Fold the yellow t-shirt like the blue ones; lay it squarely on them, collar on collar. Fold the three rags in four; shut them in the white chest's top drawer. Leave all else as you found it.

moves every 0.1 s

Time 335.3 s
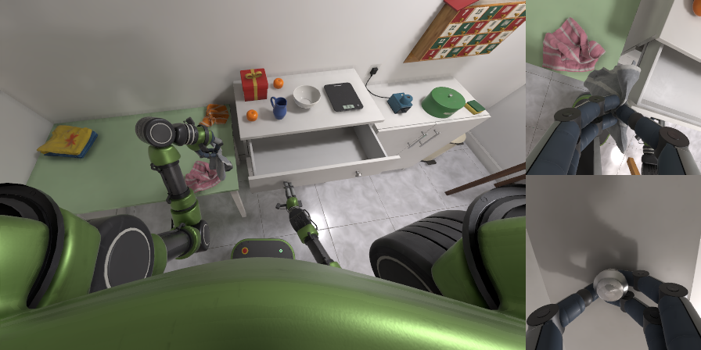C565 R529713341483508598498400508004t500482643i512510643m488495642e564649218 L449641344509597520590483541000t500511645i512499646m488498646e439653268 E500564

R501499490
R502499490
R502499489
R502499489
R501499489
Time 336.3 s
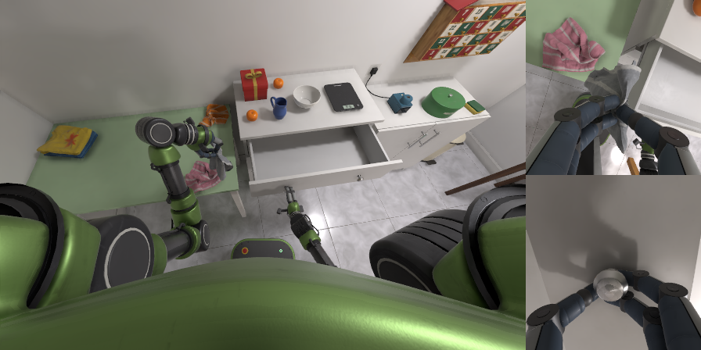C565 R530713335483508598498400508003t500482643i512510643m488494642e567647213 L449641344509597520590483541000t500511645i512499646m488498646e439653268 E500564

R501499490
R501499490
R501499490
R502499489
R502499489
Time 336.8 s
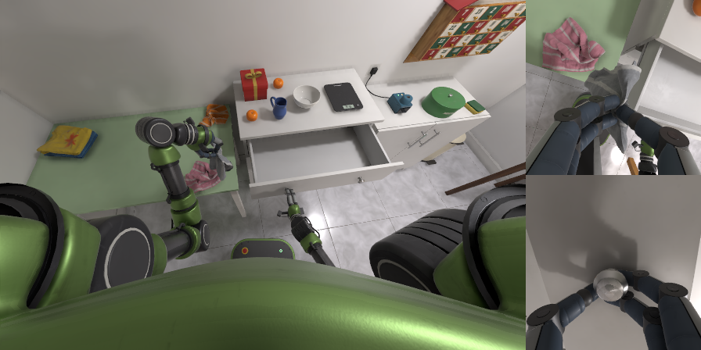C565 R530713332483508598498400508003t500482643i512510643m488494642e569646212 L449641344509597520590483541000t500511645i512499646m488498646e438653268 E500564

R502499489
R501499490
R501499490
R501499490
R502499489
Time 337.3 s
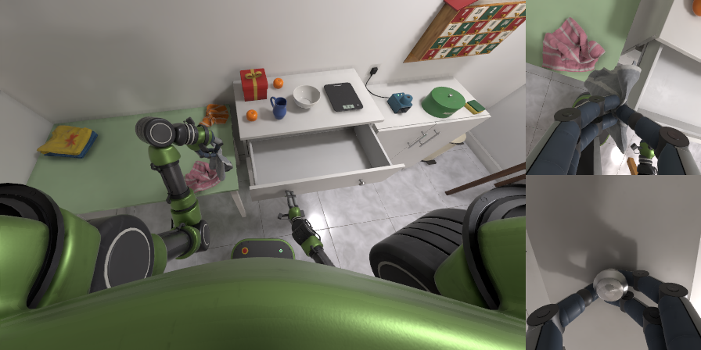C565 R530713329483508598498400508003t500482643i512510643m488494642e571645210 L449641344509597520590483541000t500511645i512499646m488498646e438653268 E500564

R502499489t500526486i500480491m500489492
R502498489
R501499490
R501499490
R501498490
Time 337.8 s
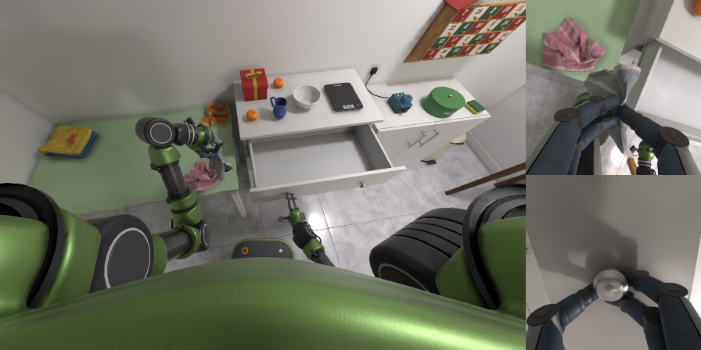C565 R531713326483508598498400508003t500482643i512510643m488494641e573644209 L449641345509597520590483541000t500511645i512499646m488498646e438653268 E500564

R501498491
hold
hold
hold
hold
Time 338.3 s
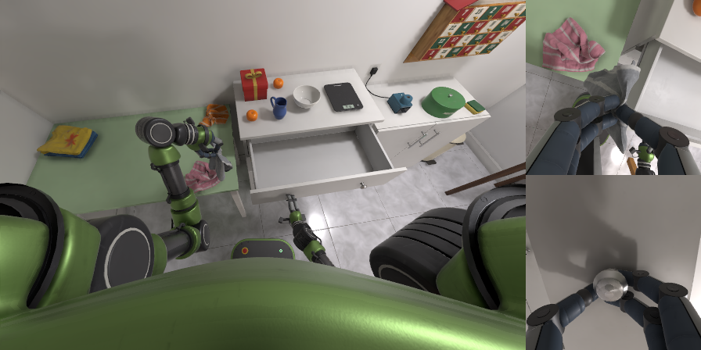C565 R531713325483508598498400508003t500482643i512510643m488494641e575643208 L449641345509597520590483541000t500511645i512499646m488499646e438653268 E500564

hold
hold
hold
hold
hold
